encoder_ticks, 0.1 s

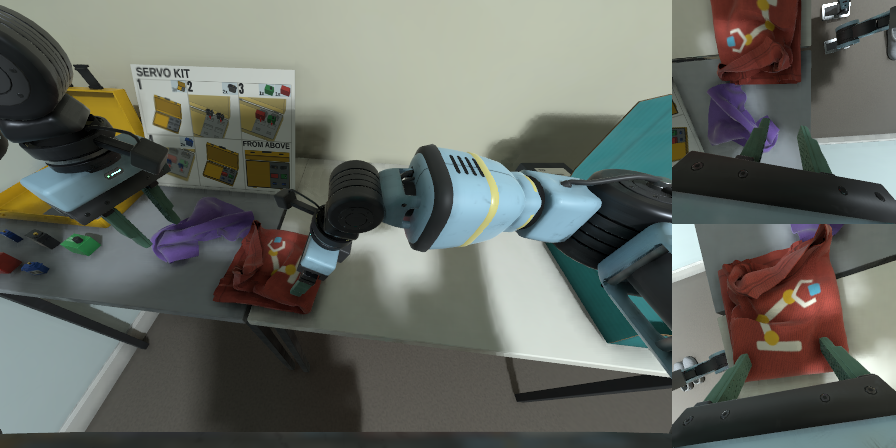R joints 119 19 -88 108 81 -67 10, 459 60 41, 7 40 -91, 98 -18 -1, 95. L joints 133 58 -78 118 102 -104 -53, 451 271 165, 1 0 -100, -91 42 -1, 40. Torso joints 274. Base. Head 0 49. Camera 232 0 422, 66 0 -75, 0 -100 0
3402,2262,1042,3274,2965,1281,2163,95,3557,2707,1159,3392,3205,865,1449,40,274,0,0,2048,2048,2602

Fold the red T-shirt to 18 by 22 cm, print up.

3389,2268,1035,3278,2946,1295,2162,95,3557,2707,1159,3392,3205,865,1449,40,274,0,0,2048,2047,2602
